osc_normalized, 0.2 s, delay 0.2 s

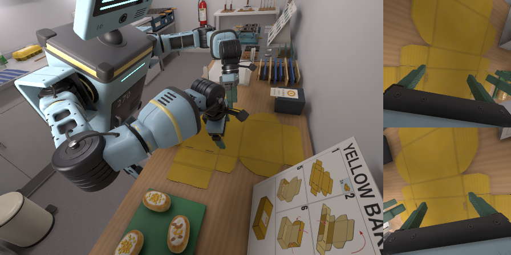R 567 -105 99, 17 33 -93, 6 -94 -33, 100. L 564 78 102, 18 -35 -92, -4 -94 35, 100. Base. Camera 645 -554 533, -31 68 -67, 94 33 -9

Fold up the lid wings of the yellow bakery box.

[0.294, -0.070, -0.022, -0.077, -0.066, -0.008, -0.82, 0.294, 0.073, -0.020, 0.080, -0.068, 0.008, -0.83, 0.000, 0.000, 0.000]
